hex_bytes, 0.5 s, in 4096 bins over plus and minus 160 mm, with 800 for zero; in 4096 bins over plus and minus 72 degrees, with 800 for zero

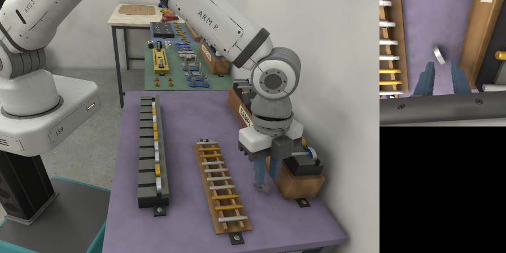R 187 355 348, 17 98 -6, 93 -14 34, 24. Camera 404, 4 57 82, 100 -7 0

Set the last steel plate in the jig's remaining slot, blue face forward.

8267CE9297D083E642FF9
